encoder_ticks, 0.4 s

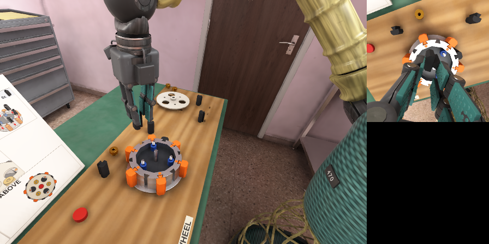R joints 135 13 55 95 135 71 94, 700 77 217, -2 -1 -100, -57 -82 2, 20. Torso joints 509. Camera 518 389 463, 18 -78 -60, -95 -30 10
3580,2193,2677,3124,3584,2861,3121,20,509

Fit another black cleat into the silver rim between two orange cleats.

3555,2107,2622,3095,3614,2774,3360,1,509
